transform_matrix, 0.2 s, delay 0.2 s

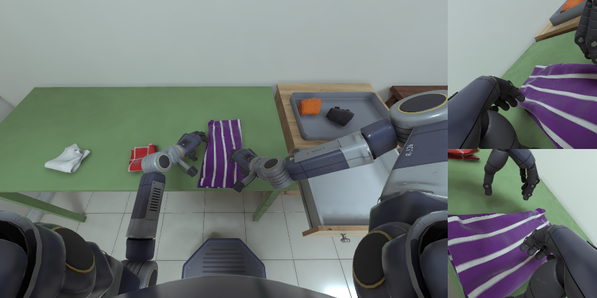R 424 -58 873, 12 7 -99, 84 52 14, 73, tips 15 3 125, 21 90 125, 4 91 125, -13 91 122, -28 91 108. L 512 99 878, 32 -19 -93, -80 46 -37, 73, tips 15 -3 124, 21 -91 126, 4 -90 125, -12 -91 122, -27 -90 109. Base. Head 0 56. Camera 104 -1 1490, 56 0 -83, 0 -100 0
right matrix: -0.530 0.840 0.116 0.424 0.848 0.525 0.074 -0.058 0.001 0.138 -0.990 0.873; gripper: 0.073; thumb: 0.015 0.003 0.125; index: 0.021 0.090 0.125; middle: 0.004 0.091 0.125; ring: -0.013 0.091 0.122; little: -0.028 0.091 0.108
left matrix: -0.500 -0.803 0.323 0.512 -0.866 0.464 -0.188 0.099 0.001 -0.374 -0.928 0.878; gripper: 0.073; thumb: 0.015 -0.003 0.124; index: 0.021 -0.091 0.126; middle: 0.004 -0.090 0.125; ring: -0.012 -0.091 0.122; little: -0.027 -0.090 0.109
base: 0.000 0.000 0.000
head: -0.001 0.978

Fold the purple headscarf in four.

right matrix: -0.530 0.840 0.118 0.454 0.848 0.525 0.073 -0.058 0.000 0.139 -0.990 0.874; gripper: 0.072; thumb: 0.015 0.004 0.124; middle: 0.004 0.090 0.125; ring: -0.013 0.090 0.122
left matrix: -0.501 -0.803 0.323 0.512 -0.866 0.464 -0.188 0.099 0.001 -0.374 -0.927 0.878; thumb: 0.015 -0.002 0.125; index: 0.021 -0.090 0.126; little: -0.027 -0.092 0.108
base: -0.029 0.001 -0.001
